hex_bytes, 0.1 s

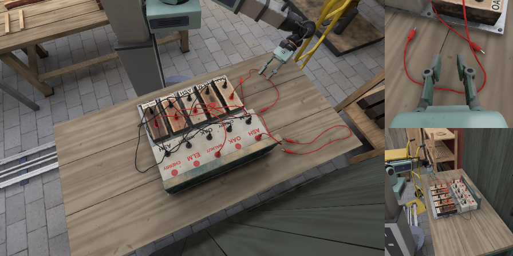R 327 722 591, -61 56 -55, -67 0 74, 29. Base. Camera 1606, -1 91 41, 100 1 0

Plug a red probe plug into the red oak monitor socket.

83F6FD82B7617F787BB16800800800
